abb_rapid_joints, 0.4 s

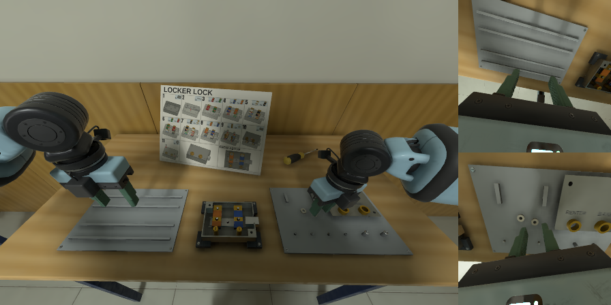R joints 129 57 -105 121 92 -82 48, 435 -256 45, 0 1 -100, 27 -96 -1, 30. L joints 126 60 -85 125 100 -97 66, 411 261 126, 0 0 -100, 0 -100 0, 60. Torso joints 382. Base. Head 0 40. Camera 208 0 444, 77 0 -64, 0 -100 0
T_ROB_R: MoveAbsJ [129.5,57.3,-104.6,121.3,92.2,-81.8,47.7], vmax, fine, tool0;
T_ROB_R: g_MoveTo 29.7;
T_ROB_L: MoveAbsJ [126.2,60.1,-85.1,124.8,99.7,-97.1,65.5], vmax, fine, tool0;
T_ROB_L: g_MoveTo 59.9;
Set_torso [382.4];
Set_base [0.0,0.0,0.0];
Set_head [0.1,40.0];

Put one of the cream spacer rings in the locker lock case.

T_ROB_R: MoveAbsJ [126.5,56.8,-105.9,121.1,88.7,-79.9,48.4], vmax, fine, tool0;
T_ROB_R: g_MoveTo 21.7;
Set_base [-0.1,-0.1,0.0];
